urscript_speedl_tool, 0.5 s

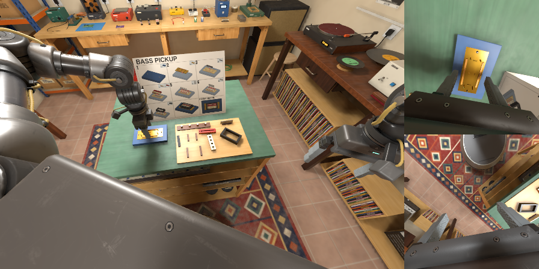R 343 359 161, 0 100 0, -94 0 35, 110. L -251 542 420, 0 100 0, -15 0 99, 60. Base. Head 21 54. Camera 595, 0 81 59, 100 0 0

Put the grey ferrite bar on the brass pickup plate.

speedl(in_tool([0.000, 0.000, 0.000, 0.00, 0.00, 0.00]), a=5) # right
rq_move(0) # right
speedl(in_tool([-0.007, -0.003, -0.013, 0.00, 0.00, 0.14]), a=5) # left
rq_move(194) # left
set_base([0.000, 0.000, 0.000])
set_head([0.00, 0.00])
